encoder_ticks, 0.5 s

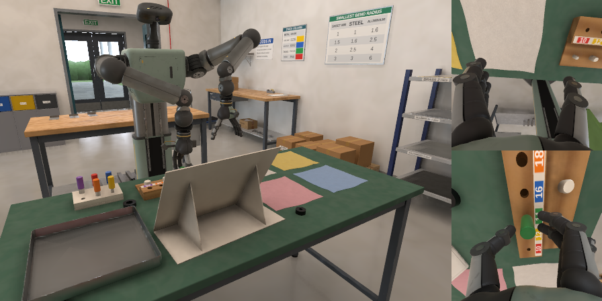R joints 91 10 -114 85 -69 4 -15, 515 -40 90, -4 -4 -100, -100 -1 4, 38, tips 0 -29 145, 23 27 147, 0 27 147, -23 102 129. L joints 124 40 -138 126 -56 7 -102, 427 230 195, 0 0 -100, 0 -100 0, 126, tips 0 76 145, 23 -74 147, 0 -74 147, -23 -74 147. Torso joints 827. Base. Camera 1600 -456 537, -82 48 -30, 50 86 0
3078,2163,754,3015,1264,2095,1872,38,0,-29,145,23,27,147,0,27,147,-23,102,129,3462,2502,475,3487,1415,2128,884,126,0,76,145,23,-74,147,0,-74,147,-23,-74,147,827,0,0,2048

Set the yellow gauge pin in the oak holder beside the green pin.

3102,2172,771,3036,1242,2110,1882,37,0,-29,145,23,26,147,0,27,147,-23,102,130,3462,2502,475,3487,1415,2128,884,126,0,76,145,23,-74,147,0,-74,147,-23,-74,147,827,0,0,2048
